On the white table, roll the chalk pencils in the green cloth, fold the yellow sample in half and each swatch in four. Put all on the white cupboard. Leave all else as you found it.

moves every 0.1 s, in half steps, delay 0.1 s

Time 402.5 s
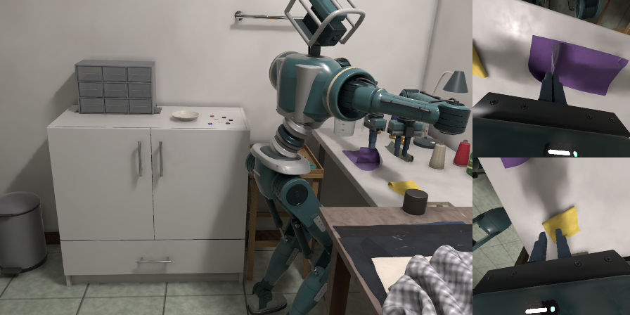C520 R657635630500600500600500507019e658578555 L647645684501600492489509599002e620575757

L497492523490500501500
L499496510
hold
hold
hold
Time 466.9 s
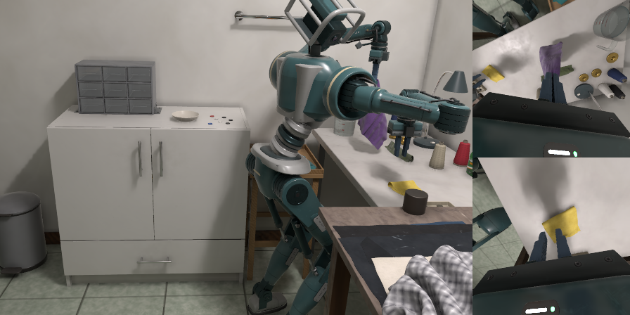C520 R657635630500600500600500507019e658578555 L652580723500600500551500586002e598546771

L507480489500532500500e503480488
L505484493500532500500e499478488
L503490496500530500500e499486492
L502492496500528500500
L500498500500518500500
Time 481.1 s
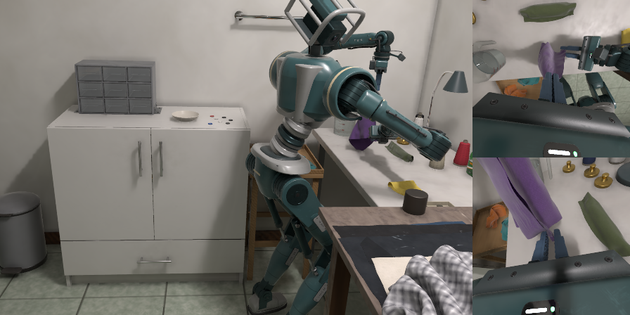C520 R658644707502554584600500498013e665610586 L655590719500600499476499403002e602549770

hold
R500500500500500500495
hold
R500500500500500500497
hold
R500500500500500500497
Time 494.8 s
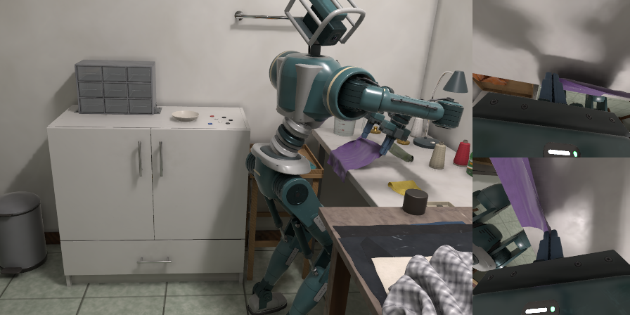C520 R655648668465594497594535507002e675586596 L651647724466594497507500400002e609584768

R549528504499500506500e499510512 L549528506501500506500
R530518500 L531518504
R512508499
hold
hold
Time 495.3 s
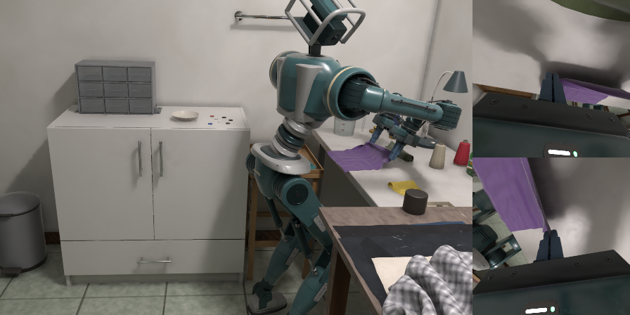C520 R665653669462593497592538506002e675587598 L660653725462592496508499400002e616586760

L502502504
R514508498500500502500 L515508504500502502500
R536518502500500504500 L535518504500502504500
R549524502499500506500 L547524506501500506500
R546522501499500506500 L547524506501500506500
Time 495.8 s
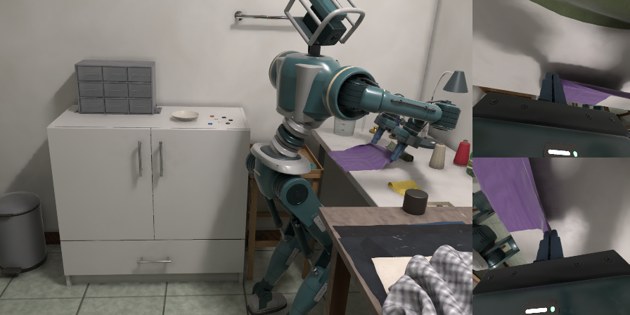C520 R668655669461592497592539507002e675588599 L664654725461592496508499400002e618588757

R538518501499500506500 L539520505500502504500
R532516500 L531514504502502504500
R524514501500500502500 L525512505
R518510500500500502500 L517510504
R512508501 L511508505500500502500
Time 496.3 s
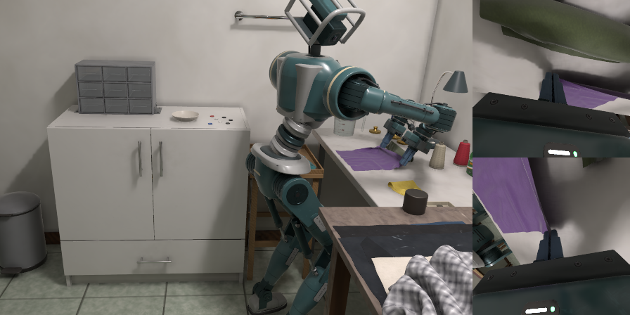C520 R678659670457590497590543506002e674591605 L674659726457590496508499400002e626591742

hold
hold
hold
hold
L500500502502502500510
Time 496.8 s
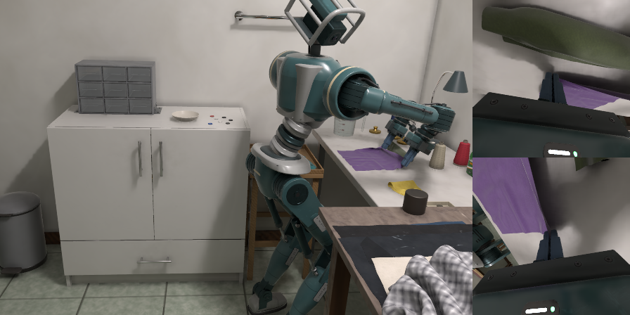C520 R679660670457590497590543506002e674592606 L675659726456590496508499400002e627591739

L500500502502502500508
L500502502500500500500
hold
L500500500500500500509
R500500500
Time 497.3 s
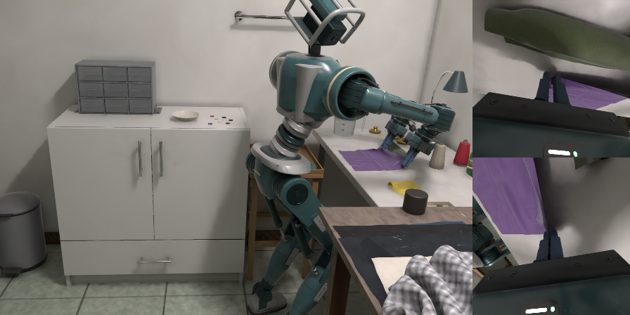C520 R679660670457590497590543506002e674592606 L675660727456590496508500400009e627591739

L500498502500500500510
L503486506503492494500
L505474507508482485500
L505468507510478483500
L505468505508478483500
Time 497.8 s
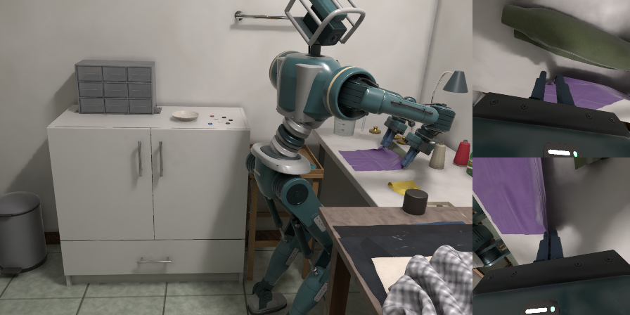C520 R679660670457590497590544506002e674592606 L676656728463593497516503401021e625589744

L504480503507474487500
L502494502505470493500
L502502500505468495500
L500502500505466495500
L500502500505466493500
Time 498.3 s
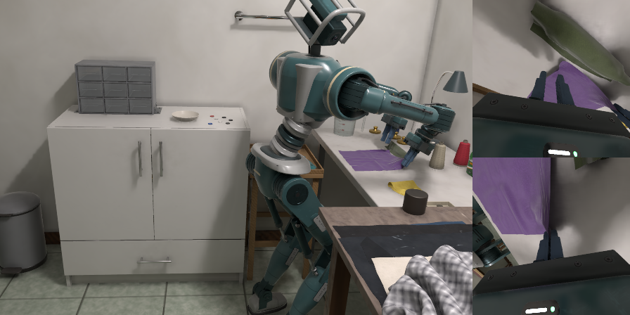C520 R679660670457590497590544506002e674592606 L677652728473596495543507410021e621585753

L500502500505468493500
L500502500505468495500e493492513
L500500500505468495500
L500500500505468493500
L502500502505468493500
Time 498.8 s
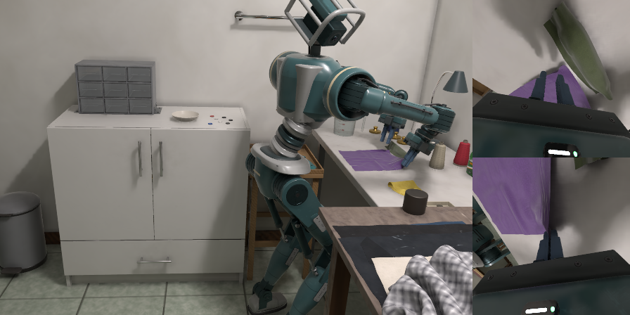C520 R679660670457590497590544506002e674592606 L677653728481598494569509428021e619584757

L500502502503466496500
L500502500503466494500
L500502500505468493500
L502500502505468495500
L500500500505468495500
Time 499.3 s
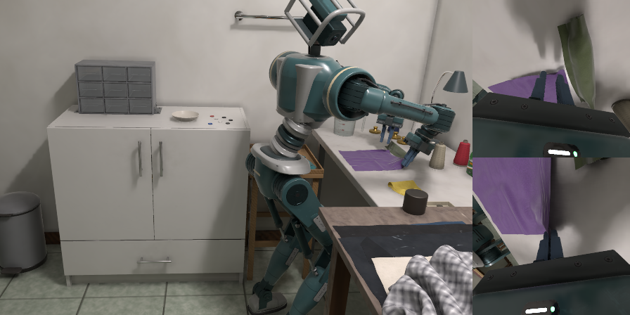C520 R679660670457590497590543506002e674592606 L677653729489599493588507453021e616584761

L500502500505468493500
L500502502505468493500
L500502500505468495500
L502500500505468495500
L502500502505466495500
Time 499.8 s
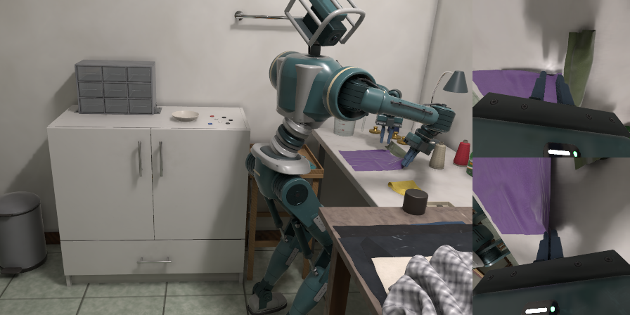C520 R679660670457590497590544506002e674592606 L677654729496600496598504483021e614583763

L500500502505466493500
L500500502505470493500
L500500502504482498500
hold
hold
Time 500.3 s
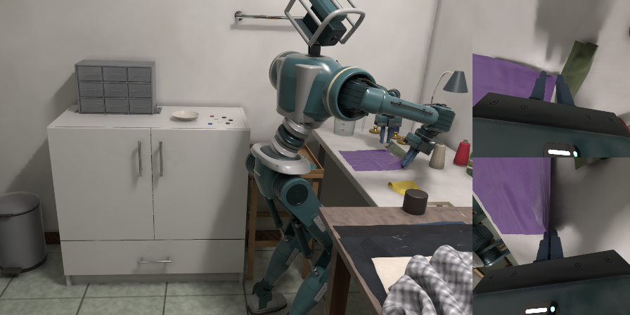C520 R679660670457590497590543506002e674592606 L677654729500600500600500507021e613583764

L507510495501500488500
L515522490501500476500
L515530488501500474500
L515532490501500476500
L509526493500500484500
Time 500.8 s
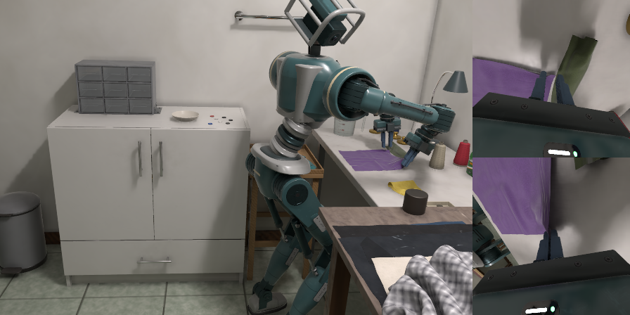C520 R679660670457590497590543506002e674592606 L680659727516599501598484508021e611585766

L504520498
L500514500
L500510500
L496506500
L492504499
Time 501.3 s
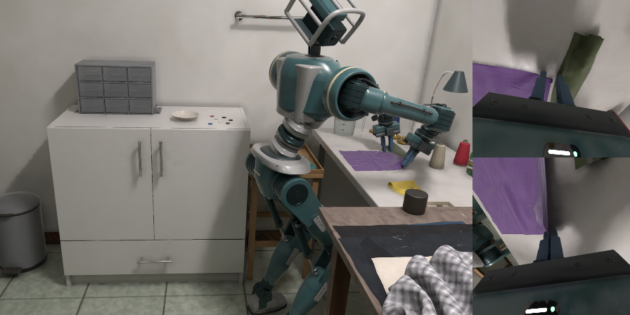C520 R679660670457590497590543506002e674592606 L681662727521598501597479508020e610587766

L488504499502500500503
L484504500502500500503
L484506500
L488506501
hold
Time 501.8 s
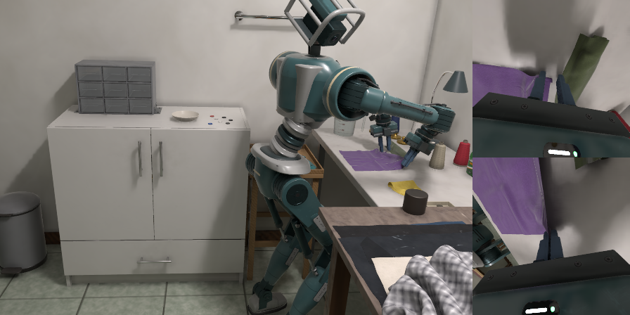C520 R679660670457590497590543506002e674592606 L678662727522598502597478508023e609587768

L496506500
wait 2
L498500498500500514500
L498496496497500529500
L499494492497500529500
L499498490499500522500
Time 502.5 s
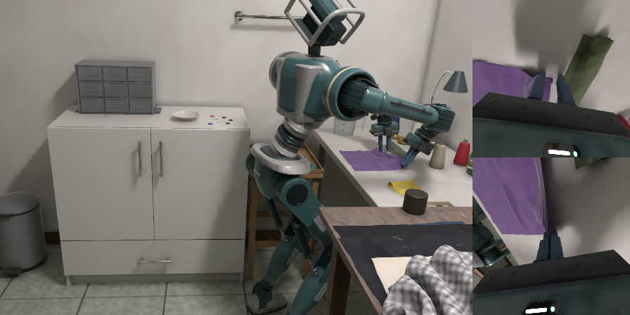C520 R679660670457590497590543506002e674592606 L677662726511599501599489508023e611587765

L499500494499500512500
hold
L500500500500500502497
hold
hold
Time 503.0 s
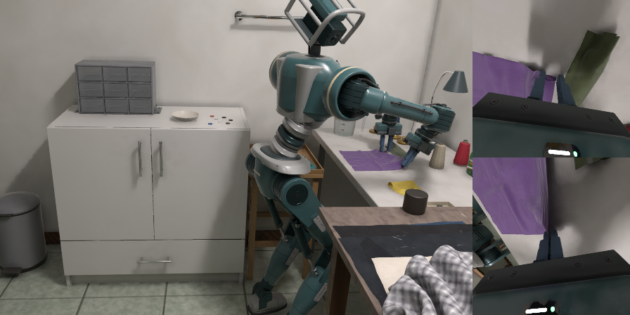C520 R679660670457590497590543506002e674592606 L677662725500600500600500508023e615587761

hold
hold
L503500496500496498500
L505502491500494500500
L503504494500496500503
L502506498
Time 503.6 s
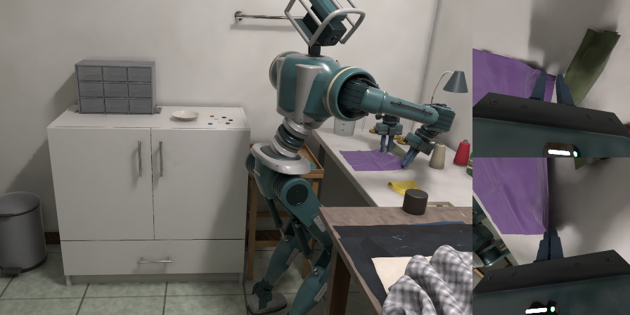C520 R679660670457590497590543506002e674592606 L678662724500600500599500510020e615587761

L500508500
L500508500
L500506500
hold
hold
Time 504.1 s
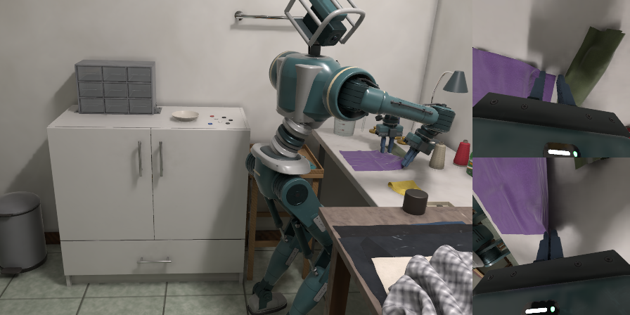C520 R679660670457590497590543506002e674592606 L678663724501600500599499511023e616588760

L500502500500500500493
hold
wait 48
L500502500500500500493
hold
hold
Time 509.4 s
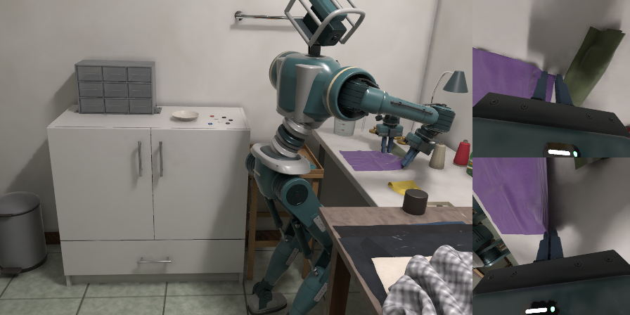C520 R679660670457590497590543506002e674592606 L678663724500600500599500511013e616588760

L500502500500500500497
hold
L500502500500500500497
hold
hold
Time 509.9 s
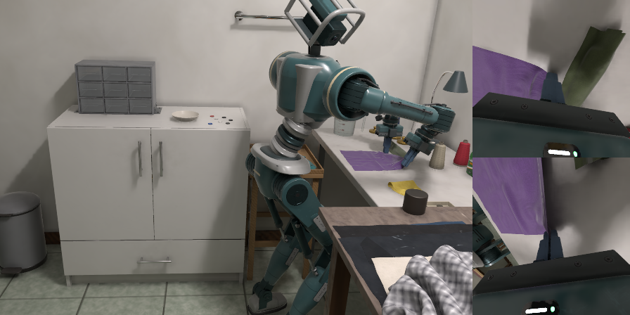C520 R679660670457590497590543506002e674592606 L678663724500600500599500511000e616588760

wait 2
L496502500
L492502501
L490502501
L492502501500500500510
L496492502500500504509
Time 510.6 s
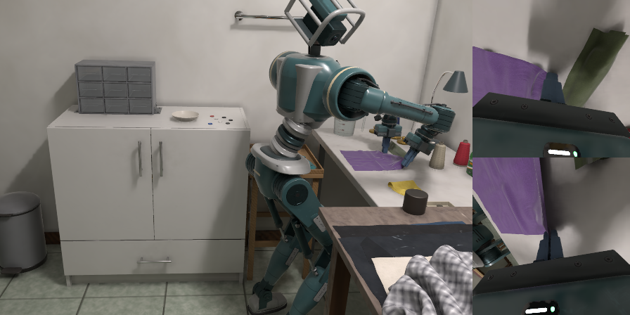C520 R679660670457590497590543506002e674592606 L676663724501600500599499511000e615588761

L498484504499500508511
L502486502499500506500
L504494502500500504507
L506498501500500504500
L504498502500500502506
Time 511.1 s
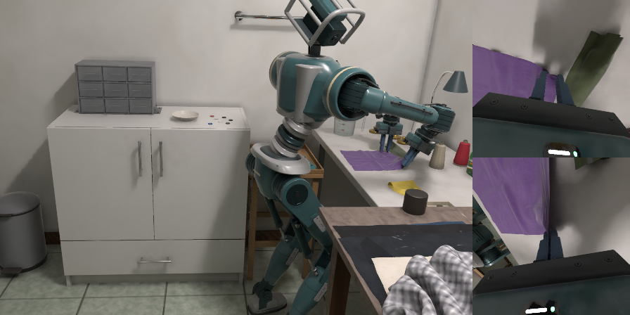C520 R679660670457590497590543506002e674592606 L676661724496600500599504511020e616587760

L502500500500500502500
L502500500500500502500
hold
hold
hold
L508500497499500492500
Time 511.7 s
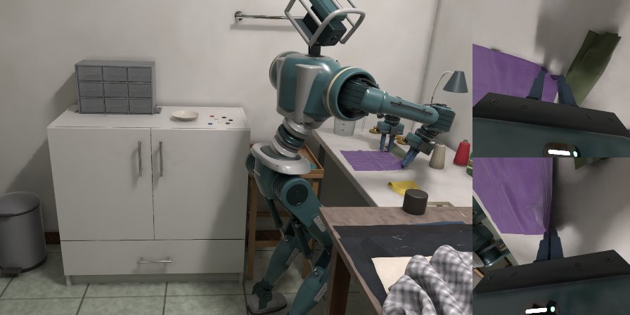C520 R679660670457590497590543506002e674592606 L677661724494600500599506511026e617587759

L515498492500502482497
L519498490501502478500
L519498490501502478500
L511504493502502482500
L504508498502500484500e491496511
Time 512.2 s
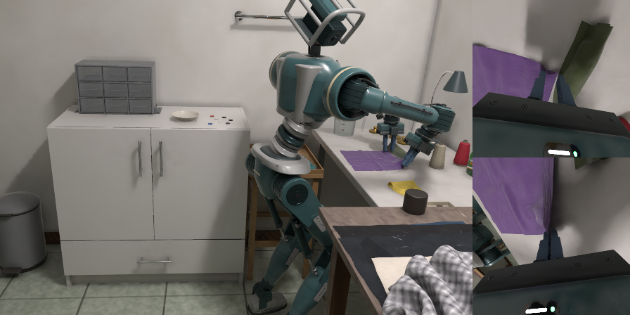C520 R679660670457590497590544506002e674592606 L681661722509600500599491509023e615587761

L500512500500500486500
L500510500501500488500
L494508499501500492500
L490504499
L486506498
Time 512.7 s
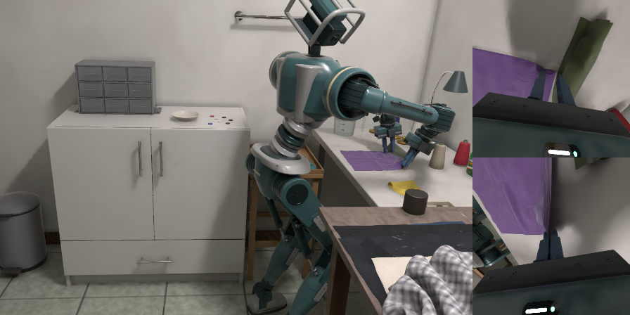C520 R679660670457590497590543506002e674592606 L681662722522598502597478509023e613587764

L484506498
L484506500
L488506501498500504500
L492506501499500510500
L496508500498500518500
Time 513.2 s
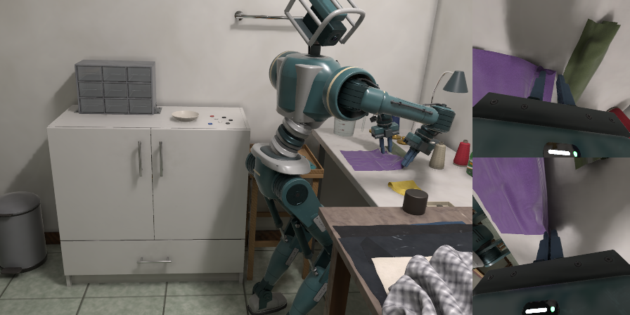C520 R679660670457590497590543506002e674592606 L678662722521598502597479509023e611586766

L498508500499500522500
L500508500499500522500
L498508500499500522500
L498508500498500520500
L498506500500500514500
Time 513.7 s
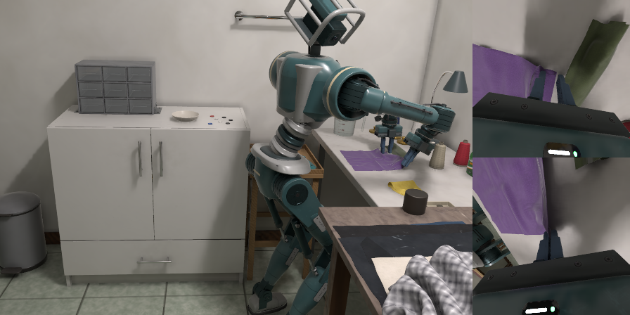C520 R679660670457590497590543506002e674592606 L678663722503600500600497509023e616587760

L498504500
hold
hold
L498504500500500500496
hold
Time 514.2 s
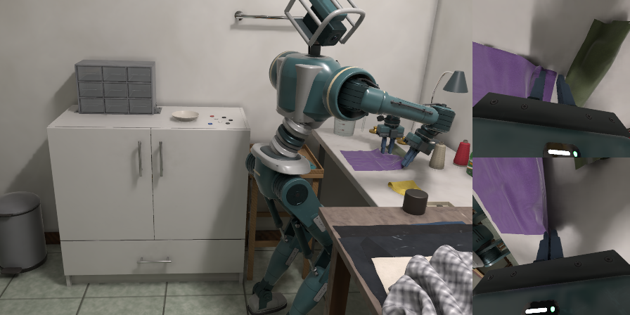C520 R679660670457590497590543506002e674592606 L677664722497600500600503509023e617588758

L498504500498500500494
L500504500
hold
hold
L500504500500500500494
hold
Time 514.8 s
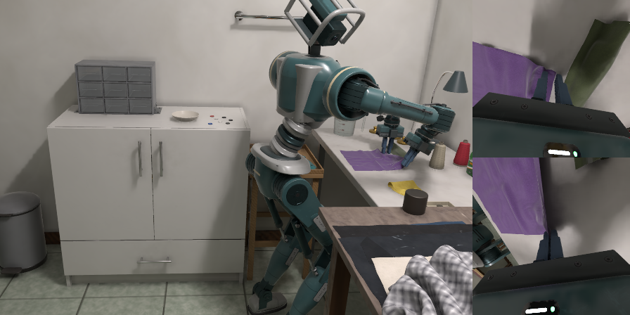C520 R679660670457590497590543506002e674592606 L677664722497600499600503509015e617588758

L498504500500500502497
hold
L500504502500500500497
hold
L498504502
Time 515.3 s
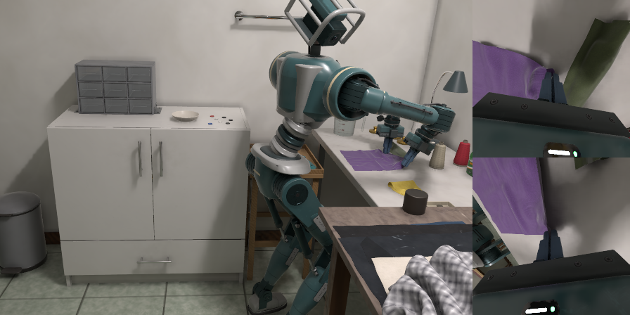C520 R679660670457590497590543506002e674592606 L678663721497600499600503509002e617588758

hold
L498504502500500502497
hold
hold
R500490500501500490500 L496490502500502502500
R498480498501500478500e505472473 L494472503500504504500
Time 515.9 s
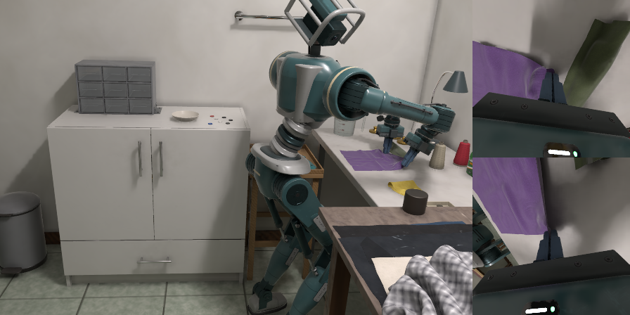C520 R679660670457590497590543506002e674592606 L677663722497600499600503509002e617588758

R496472498503500471500e507462471 L492456503500504504500
R492466499503500473500 L488450501500504504500
R486466498501500478500 L486454502500504500500
R482468498502500480500 L484458502501502494500
R478468499502500482500 L478464501501500492500
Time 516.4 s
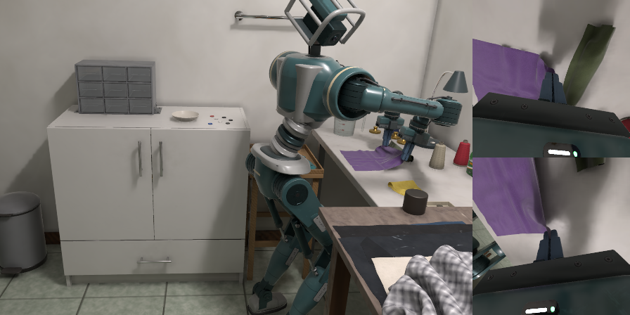C520 R677653670478598498597522507002e675584599 L675653722495600499600505506001e616582761

R475470497500500482500 L472466499501500492500
R471474497500500482500 L470472500501500492500
R468478498500500484500 L466478500501500492500
R464484498502500484500 L462484499501500490500
R459488497502500482500 L460488499501500488500
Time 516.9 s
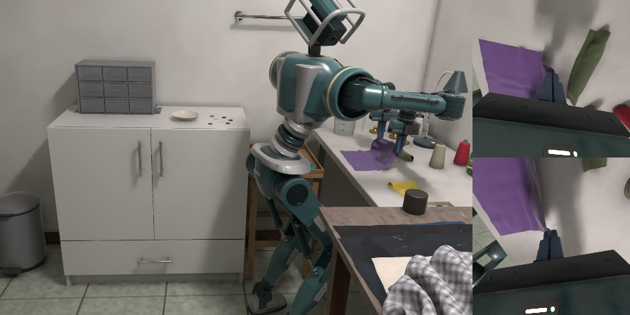C520 R670645670496600499600504507002e676578596 L667644722504600501600496505001e609577769

R455490497502500482500 L453490497501500488500
R451492498500500482500 L451492498501500488500
R451496496500500482500 L451494498501500488500
R451498496502498482500e503488528 L451498498501500488500
R453504496502500484500 L452506500501500488500e460498523
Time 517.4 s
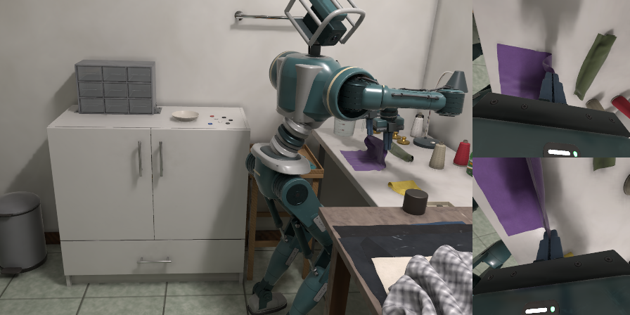C520 R657642669513599501599487507002e676576600 L655641721516599501598484505001e598576777

R453514497500500486500 L454516499500500486500
R451528498500500486500 L453528497500500486500
R451538496500500484500 L451538498502500486500
R457540497500500484500 L455538497502500486500
R463538496502500484500 L462536499500500486500
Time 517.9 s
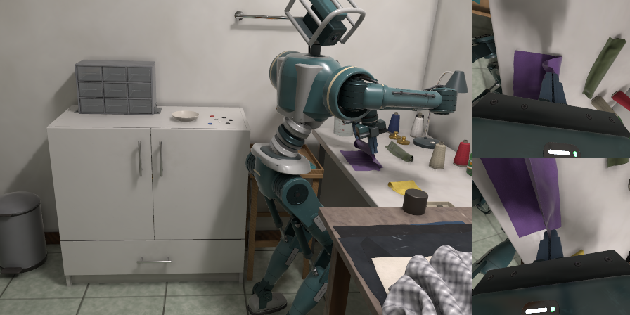C520 R644648668528596502596472507002e676578612 L642647721530595502595470505001e588579783

R473530497502500484500 L472530499500500486500
R482520498500500486500 L482520500501500488500
R492510499499500492500 L492510501501500492500
hold
hold
